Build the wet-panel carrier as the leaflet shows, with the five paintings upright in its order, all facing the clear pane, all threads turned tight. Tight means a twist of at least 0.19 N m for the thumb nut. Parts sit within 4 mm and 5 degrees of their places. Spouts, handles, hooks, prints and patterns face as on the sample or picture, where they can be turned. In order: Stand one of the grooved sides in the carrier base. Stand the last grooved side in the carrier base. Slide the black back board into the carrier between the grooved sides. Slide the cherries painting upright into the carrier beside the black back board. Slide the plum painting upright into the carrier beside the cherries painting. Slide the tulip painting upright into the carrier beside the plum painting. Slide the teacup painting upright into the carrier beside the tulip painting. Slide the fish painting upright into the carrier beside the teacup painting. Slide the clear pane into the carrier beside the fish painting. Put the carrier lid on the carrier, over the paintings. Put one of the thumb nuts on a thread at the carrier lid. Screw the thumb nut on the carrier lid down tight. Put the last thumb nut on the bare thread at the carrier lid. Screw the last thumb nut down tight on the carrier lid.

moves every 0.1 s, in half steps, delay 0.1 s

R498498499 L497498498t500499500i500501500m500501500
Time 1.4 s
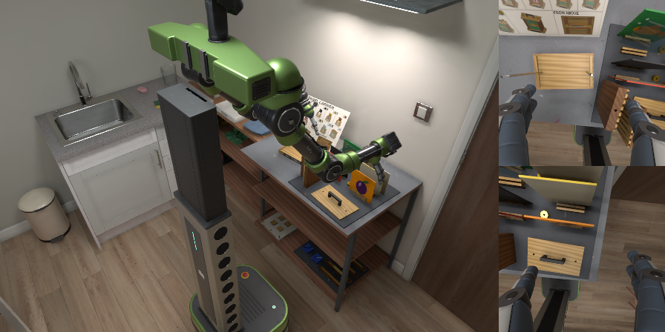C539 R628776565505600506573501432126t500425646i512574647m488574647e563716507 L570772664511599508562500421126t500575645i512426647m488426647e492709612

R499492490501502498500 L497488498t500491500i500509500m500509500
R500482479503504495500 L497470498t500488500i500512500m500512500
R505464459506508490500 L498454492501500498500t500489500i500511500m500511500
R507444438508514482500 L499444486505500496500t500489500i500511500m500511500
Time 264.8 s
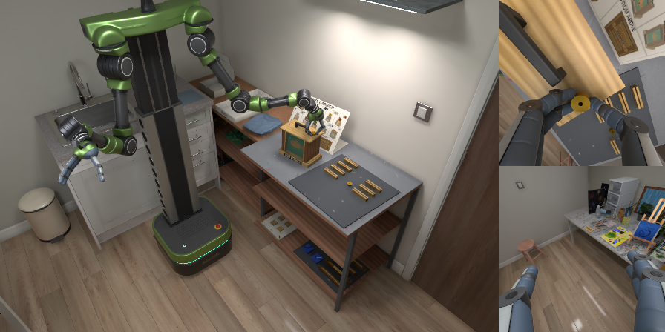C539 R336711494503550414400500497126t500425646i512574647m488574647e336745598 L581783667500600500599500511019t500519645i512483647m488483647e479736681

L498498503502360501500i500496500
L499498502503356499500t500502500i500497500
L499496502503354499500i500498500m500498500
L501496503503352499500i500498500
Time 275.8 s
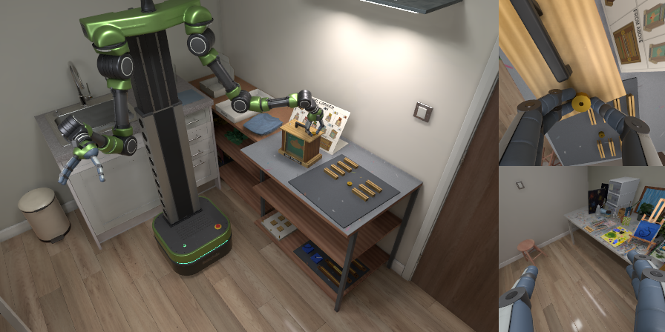C539 R336711494503550414400500497126t500425646i512574647m488574647e336745598 L580783667499600499594501533021t500520645i512482646m488482647e479736680

L499498502503354499500t500504500i500496500
L499496502503354499500
L501496503503354499500t500501500
L498496503503360499500
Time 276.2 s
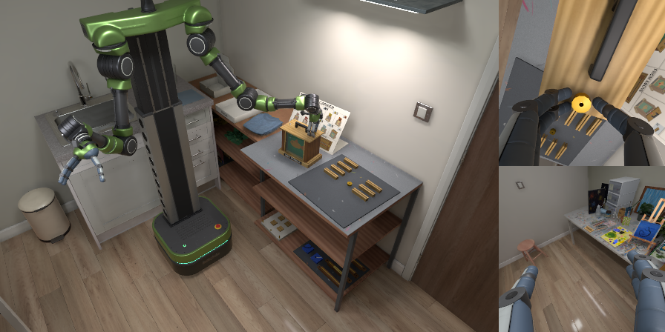C539 R336711494503550414400500497126t500425646i512574647m488574647e336745598 L580783667499600499533501594030t500525646i512477646m488477647e491727673

L498496503503398499500
hold
L498496503502478501500
hold
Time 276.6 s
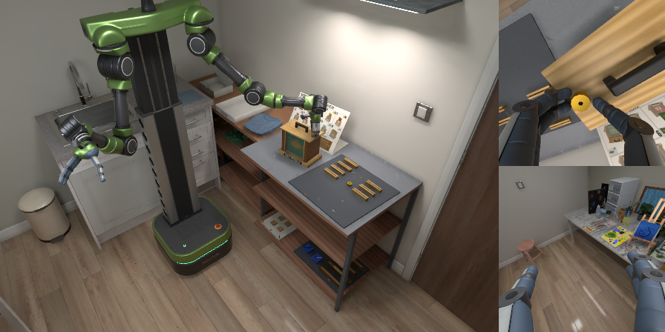C539 R336711494503550414400500497126t500425646i512574647m488574647e336745598 L580783667500600500489500599030t500524646i512477646m488477647e499720672

L497496501500498500500
hold
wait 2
Lt500495500i500505500m500506500
L499500502500504500500
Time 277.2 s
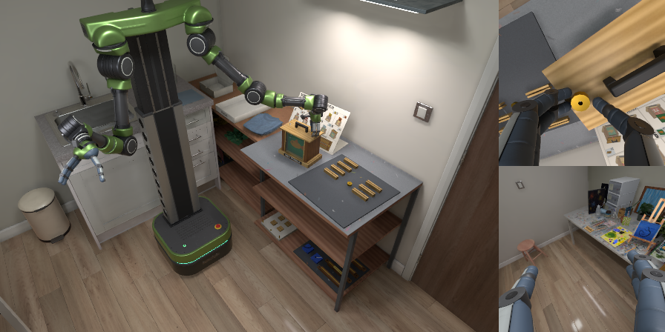C539 R336711494503550414400500497126t500425646i512574647m488574647e336745598 L580783667500600500488500599030t500524646i512477646m488477647e499719672

L499500502500506500500t500495500m500506500
L497498501500518500500t500495500i500505500m500506500
L497498501498552499500t500495500i500500501m500501499
L497498501498594499500t500496498i500502499m500504498
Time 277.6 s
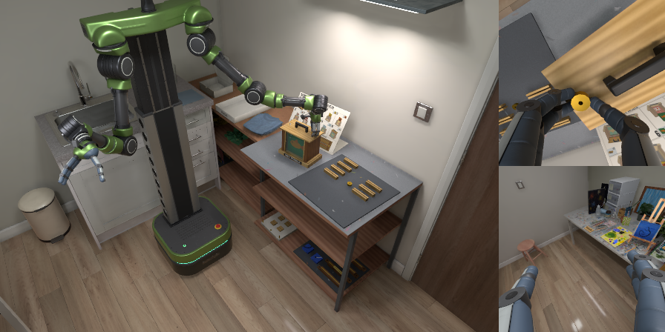C539 R336711494503550414400500497126t500425646i512574647m488574647e336745598 L581783667500600500494500600019t500519646i512482647m488483647e497721672

L497500501500624500500t500489496i500508497m500509497
L497498501501638498500t500483492i500514494m500515494
L497498501501642498500t500482492i500514495m500515494
L497498501501644498500t500481492m500515494
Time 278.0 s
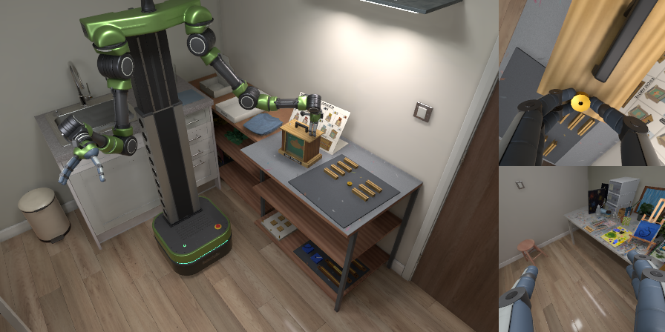C539 R336711494503550414400500497126t500425646i512574647m488574647e336745598 L581783667499600499556501583016t500517645i512484646m488484646e486731675

L497496501499646497500
L497496501499638497500t500482492
L499496502500600496500
L499496502500556496500
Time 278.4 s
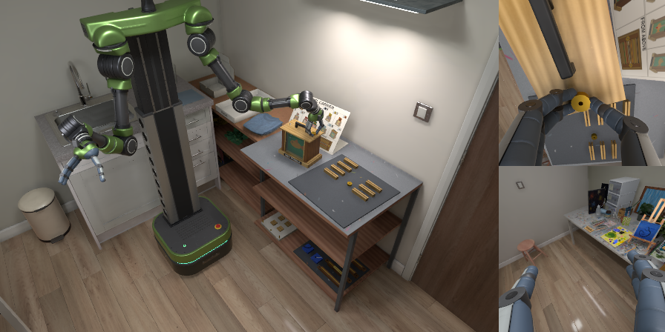C539 R336711494503550414400500497126t500425646i512574647m488574647e336745598 L581783667498600500596502527016t500517645i512484646m488485646e480735679

hold
L498496503498508499500
hold
hold
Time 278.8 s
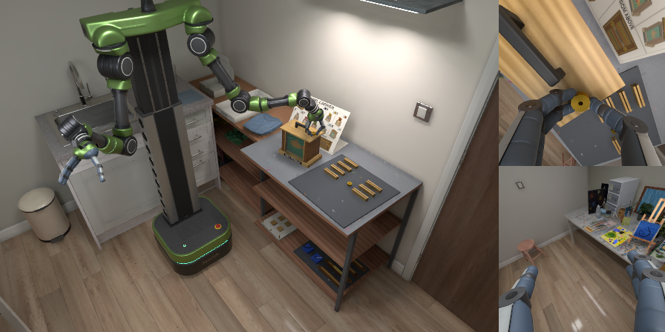C539 R336711494503550414400500497126t500425646i512574647m488574647e336745598 L581783667500600500600500503016t500517645i512484646m488485646e478737681

hold
L498496503500496500500t500491497i500507498m500508498
L498496503500486500500t500499500i500501500m500501500
L496496503500448500500t500501500i500499500m500499500
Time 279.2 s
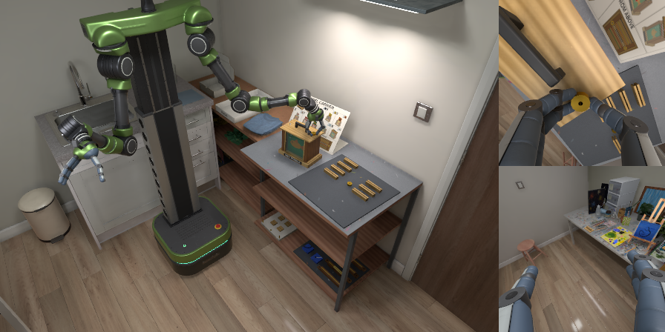C539 R336711494503550414400500497126t500425646i512574647m488574647e336745598 L581783667500600500600500504017t500518645i512483646m488484647e478737681

L496498503500406500500t500503500i500497500m500498500
L498498503500374500500t500503499i500496499m500497499
L499498502500360500500t500503500i500495500m500496500
L499498502503354499500t500502500i500497500m500497500
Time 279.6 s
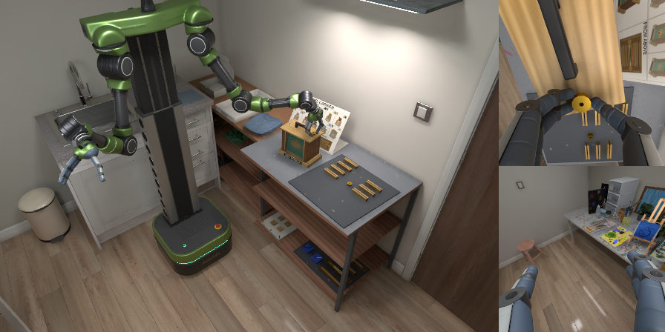C539 R336711494503550413400500497126t500425646i512574647m488574647e336745598 L580783667499600499586501550024t500522645i512480646m488481646e481735679

L499496502503354499500t500501500m500497500
L501496503503354499500t500501500i500499500
L500496504503360499500t500501500m500498500
L498496503503398499500i500499500
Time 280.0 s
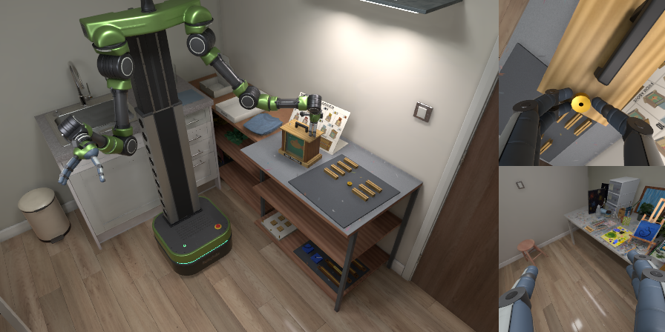C539 R336711494503550414400500497126t500425646i512574647m488574647e336745598 L581783667500600499514501599028t500523645i512478646m488478647e495724673

hold
L496496503502478501500
hold
Lt500501500
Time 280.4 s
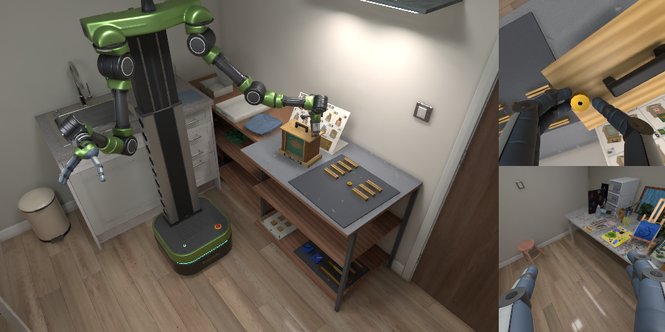C539 R336711494503550413400500497126t500425646i512574647m488574647e336745598 L580783667500600500489500599029t500524645i512478646m488477647e499720672

hold
Lt500496500i500504500m500505500
hold
L499498502498504499500t500496500m500505500
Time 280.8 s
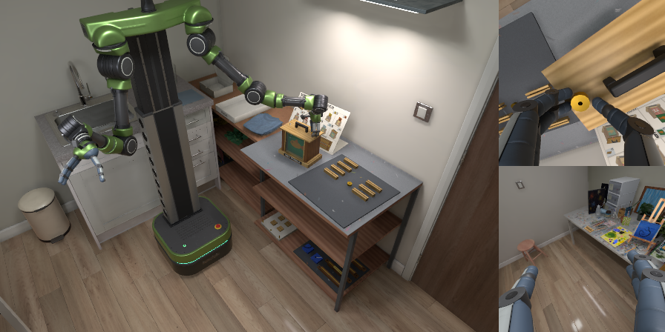C539 R336711494503550414400500497126t500425646i512574647m488574647e336745598 L580783667500600500489500599026t500522645i512479646m488479647e499719672

L499498502498508499500t500496500i500504500m500505500
L499498502500534500500t500496501i500504501m500505500
L497498501500574500500t500496500i500499500m500501499
L497500501500612500500t500494498i500504499m500505498
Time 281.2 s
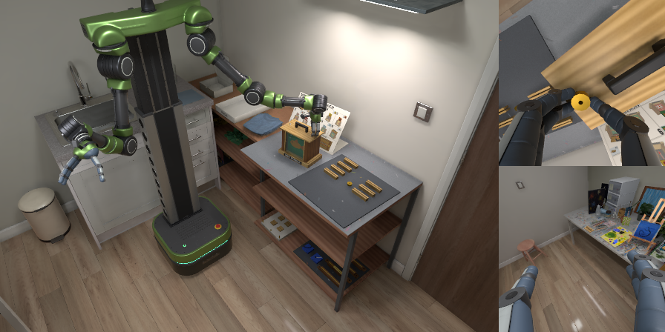C539 R336711494503550414400500497126t500425646i512574647m488574647e336745598 L581783667500600500505500600019t500519646i512482647m488483647e496722672

L497500501498632499500t500487494i500510496m500511496
L497498501501642498500t500482491i500515494m500515494
L497498501501644498500
L497498501502646497500t500482492m500516494
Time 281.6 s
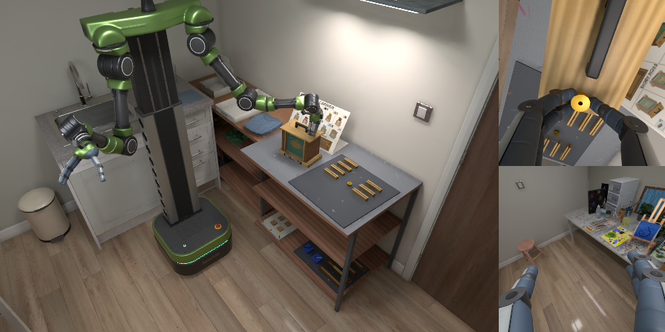C539 R336711494503550414400500497126t500425646i512574647m488574647e336745598 L581783667499600499572501570016t500517644i512484646m488484646e485732676

L497496501499644497500m500515495
L497496501500620496500
L499496502498578495500
hold
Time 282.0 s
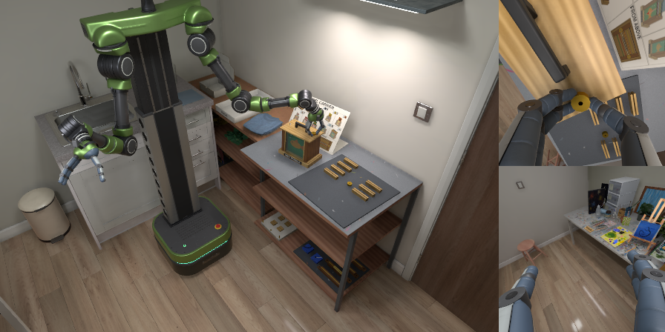C539 R336711494503550414400500497126t500425646i512574647m488574647e336745598 L581783667500600501600500509016t500517644i512484646m488484646e479736680

hold
hold
hold
L498496503500496500500t500487495i500510497m500511496
L498496503500486500500t500495499i500503499m500504499
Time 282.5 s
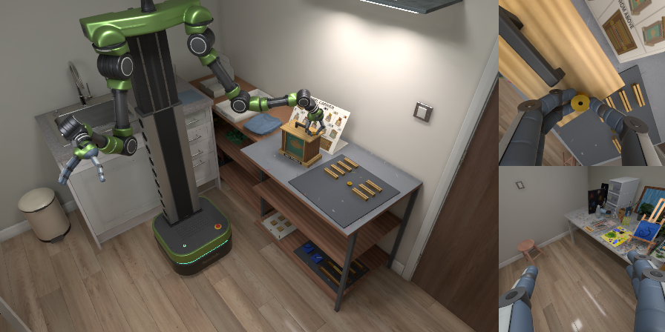C539 R336711494503550414400500497126t500425646i512574647m488574647e336745598 L581783667500600500600500503016t500517644i512484646m488484646e478737681

L496496503499448502500t500501500i500499500m500499500
L496498503499408502500t500502500i500498500m500498500
L496498503499374502500t500503500i500497500m500497500
L498498503502360501500t500503500i500496500m500496500
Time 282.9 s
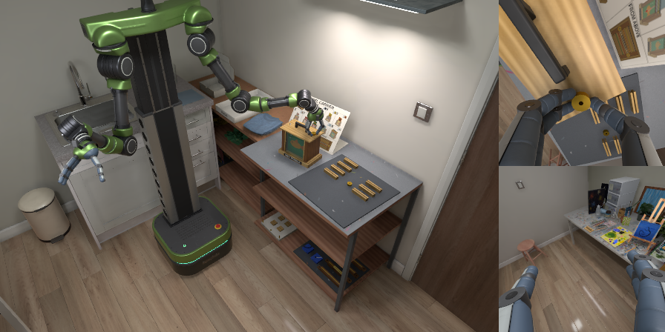C539 R336711494503550414400500497126t500425646i512574647m488574647e336745598 L580783667499600499594501533021t500520645i512482646m488482647e481735679

L499498502503354499500t500502499
L501496503503354499500
L501496503503354499500t500501500m500497500
L498496503503362499500i500498501
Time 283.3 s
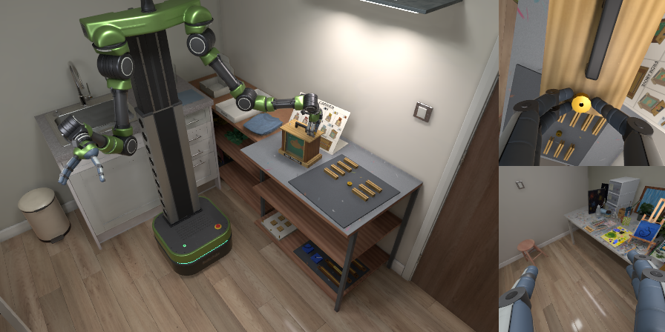C539 R336711494503550414400500497126t500425646i512574647m488574647e336745598 L580783667499600499542502591026t500522644i512479646m488479647e491727674

L498496503504398500500t500501501
hold
Li500499500
Lt500501500
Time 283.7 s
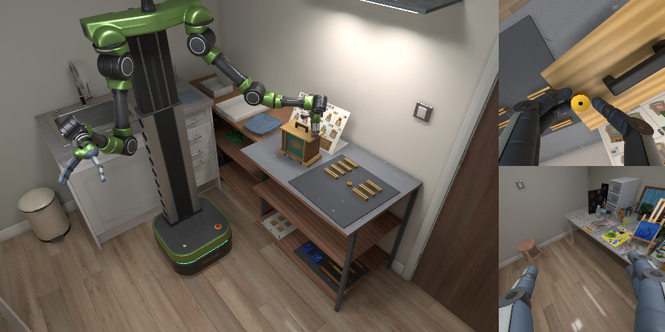C539 R336711494503550414400500497126t500425646i512574647m488574647e336745598 L581783667500600500492500600029t500524645i512478647m488477647e498720672

hold
hold
Lt500495500i500505500m500506500
L500498500498502499500t500495500
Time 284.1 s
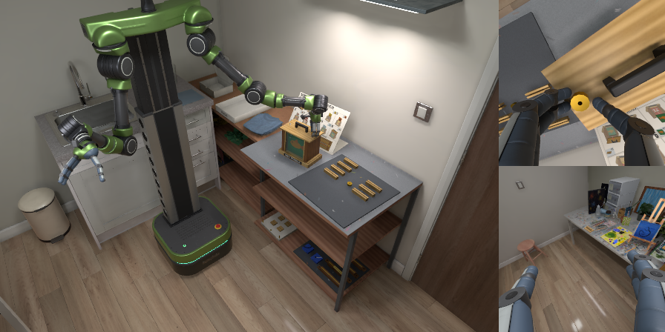C539 R336711494503550414400500497126t500425646i512574647m488574647e336745598 L580783667500600500489500599030t500524645i512477647m488477647e499719672

L497498501498506499500i500505500m500506500
L497498501498516499500t500495500i500505500m500506500
L497498501500554500500t500495500i500505500m500506500
L497498501500594500500t500497499i500503499m500503499
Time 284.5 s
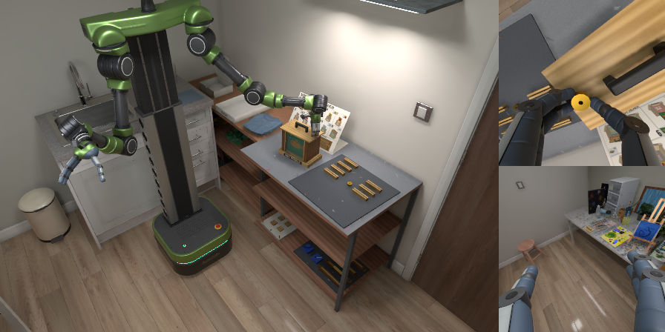C539 R336711494503550414400500497126t500425646i512574647m488574647e336745598 L581783667500600499498501600019t500519646i512482647m488483648e497721672

L497500501500624500500t500491496i500508497m500508496
L497500501501638498500t500484492i500513494m500513494
L499498502501642498500t500481492i500514495m500515494
L499496502499644497500i500513495
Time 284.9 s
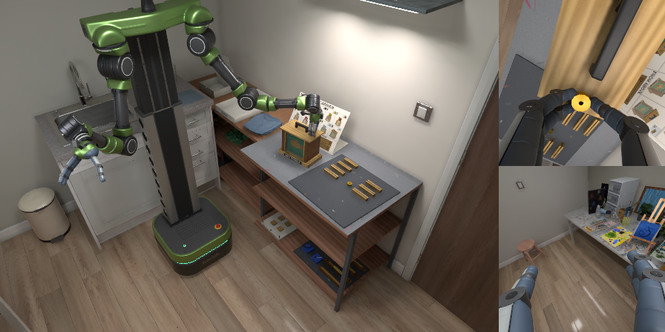C539 R336711494503550414400500497126t500425646i512574647m488574647e336745598 L581783667499600499564501577016t500518645i512484646m488485646e486731675

L497496501499646497500
L499496502500638496500i500513495
L499496502500600496500
L499496502500558496500
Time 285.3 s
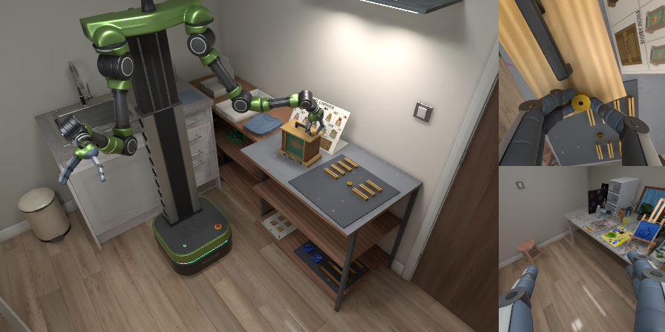C539 R336711494503550414400500497126t500425646i512574647m488574647e336745598 L581783667498600500598501519016t500518645i512484646m488485646e480735679

hold
hold
hold
hold
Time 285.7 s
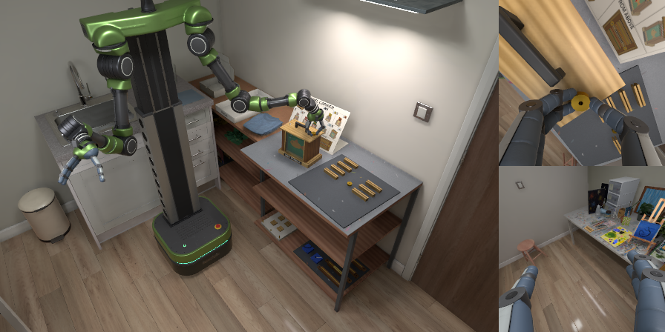C539 R336711494503550414400500497126t500425646i512574647m488574647e336745598 L581783667500600500600500502016t500517645i512484646m488485646e478737681

hold
L498496503498496499500t500491497i500507498m500507498
L498496503498486499500t500501500i500501500m500501500
L498496503500448500500t500501500i500499500m500499500
L498498503500406500500t500502500i500497500m500498500
L498498503500374500500t500503500i500496500m500497500
